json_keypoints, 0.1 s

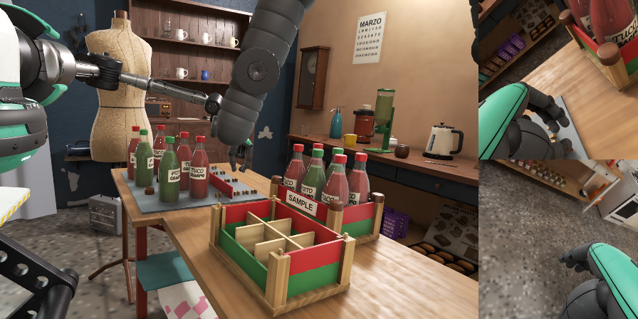R 354 -423 359, 0 1 -100, 94 -35 -1, 96, tips 15 -12 123, 21 106 124, 4 106 125, -13 107 122, -28 104 102. L 578 413 133, -8 -3 -100, -98 -18 8, 13, tips 15 -33 125, 24 -61 126, 6 -61 125, -10 -41 66, -22 -39 59. Base. Camera 262 -520 368, 31 93 -21, 95 -31 6
{"right": {"points": [355.0, -424.2, 479.1, 300.1, -402.7, 359.6, 408.7, -443.5, 358.7], "thumb": [15.0, -12.0, 123.1], "index": [21.1, 105.7, 124.2], "middle": [4.0, 106.2, 125.3], "ring": [-12.5, 106.7, 121.6], "little": [-28.2, 104.4, 102.2]}, "left": {"points": [587.2, 416.4, 252.4, 561.7, 410.3, 134.1, 594.5, 416.2, 131.4], "thumb": [15.0, -32.6, 124.6], "index": [23.8, -60.7, 125.8], "middle": [6.2, -61.4, 125.3], "ring": [-10.0, -40.5, 66.0], "little": [-21.7, -39.3, 59.3]}, "base": [0.0, 0.0, 0.000]}

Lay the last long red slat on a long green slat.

{"right": {"points": [355.0, -424.3, 479.2, 300.1, -402.8, 359.7, 408.7, -443.6, 358.8], "thumb": [14.9, -11.9, 123.1], "index": [21.1, 105.6, 124.3], "middle": [3.9, 106.2, 125.3], "ring": [-12.6, 106.7, 121.6]}, "left": {"points": [582.7, 473.2, 242.4, 554.8, 467.6, 124.6, 587.6, 473.2, 121.3], "thumb": [15.2, -32.6, 124.6], "index": [23.8, -61.1, 125.8], "middle": [6.2, -61.7, 125.3], "ring": [-10.2, -40.7, 65.3], "little": [-21.4, -39.1, 59.7]}, "base": [0.0, -0.1, 0.000]}
